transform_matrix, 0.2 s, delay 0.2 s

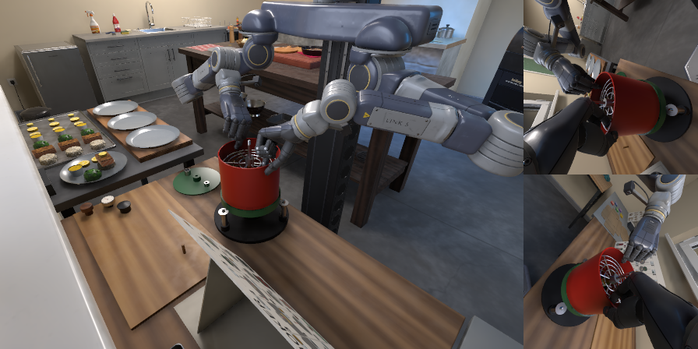R 325 -42 215, 26 -5 -96, 18 98 0, 0, tips 16 42 123, 17 52 125, 7 45 62, -10 42 56, -22 42 51. L 354 120 217, 50 -8 -86, 18 98 1, 0, tips 16 -43 122, 17 -54 123, 7 -45 63, -10 -43 56, -22 -42 51. Base. Camera 741 526 582, -56 -61 -56, -74 67 0
right matrix: -0.948 0.181 0.262 0.325 0.176 0.983 -0.045 -0.042 -0.266 0.003 -0.964 0.215; gripper: 0.000; thumb: 0.016 0.042 0.123; index: 0.017 0.052 0.125; middle: 0.007 0.045 0.062; ring: -0.010 0.042 0.056; little: -0.022 0.042 0.051
left matrix: -0.849 0.180 0.497 0.354 0.159 0.984 -0.084 0.120 -0.504 0.008 -0.863 0.217; gripper: 0.000; thumb: 0.016 -0.043 0.122; index: 0.017 -0.054 0.123; middle: 0.007 -0.045 0.063; ring: -0.010 -0.043 0.056; little: -0.022 -0.042 0.051
base: 0.000 0.000 0.000

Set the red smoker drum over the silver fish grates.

right matrix: -0.948 0.180 0.261 0.324 0.173 0.984 -0.048 -0.043 -0.265 -0.001 -0.964 0.213; thumb: 0.019 0.072 0.107; index: 0.023 0.021 0.106
left matrix: -0.849 0.179 0.497 0.353 0.159 0.984 -0.083 0.119 -0.504 0.009 -0.864 0.216; thumb: 0.020 -0.068 0.108; index: 0.022 -0.028 0.109; middle: 0.007 -0.045 0.062; ring: -0.011 -0.043 0.055; little: -0.021 -0.041 0.051
